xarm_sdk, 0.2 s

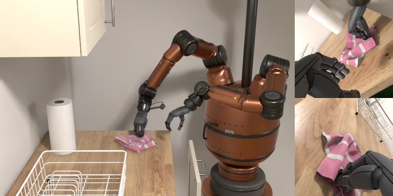R 541 -203 925, 1 2 -100, 92 40 2, 0, tips 12 37 105, 18 41 105, 4 44 105, -10 38 102. L 483 -48 993, 12 -7 -99, -84 52 -14, 34, tips 12 -16 105, 18 -62 105, 3 -62 105, -10 -63 102. Camera 1668 1024 1694, -65 -68 -33, -72 69 -1
right.set_servo_cartesian([540.8, -203.1, 924.9, 179.0, -0.6, 113.8])
right.set_gripper_position(0)
right.move_thumb(12.1, 36.9, 105.2)
right.move_index(17.5, 41.4, 105.2)
right.move_middle(3.5, 43.9, 105.4)
right.move_ring(-10.3, 38.5, 102.4)
left.set_servo_cartesian([483.4, -48.0, 992.9, -172.1, 0.2, -121.9])
left.set_gripper_position(355)
left.move_thumb(12.1, -16.1, 104.8)
left.move_index(18.0, -62.4, 105.4)
left.move_middle(3.1, -62.4, 105.3)
left.move_ring(-10.4, -62.9, 102.2)

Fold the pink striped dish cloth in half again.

right.set_servo_cartesian([540.3, -201.7, 933.0, 179.3, -0.7, 113.7])
right.move_thumb(15.5, 60.9, 95.0)
right.move_index(16.2, 28.4, 99.3)
right.move_middle(3.5, 36.7, 101.7)
right.move_ring(-10.3, 38.8, 102.3)
left.set_servo_cartesian([483.7, -48.2, 992.9, -172.2, 0.2, -121.9])
left.set_gripper_position(354)
left.move_thumb(12.5, -16.8, 104.8)
left.move_index(18.1, -62.5, 105.4)
left.move_middle(3.0, -62.4, 105.3)
left.move_ring(-10.3, -62.8, 102.2)
